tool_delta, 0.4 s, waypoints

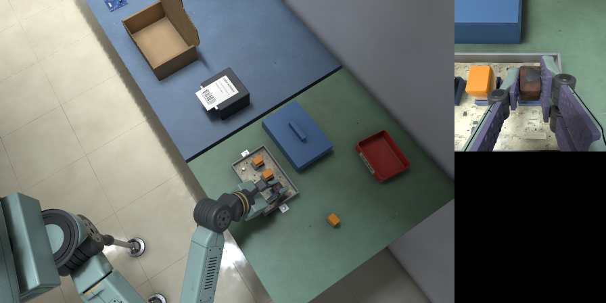R 68 938 249, 66 63 41, 53 0 -85, 20. Base. Camera 992, -7 93 36, 100 8 0

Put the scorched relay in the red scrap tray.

R511500491500500500491
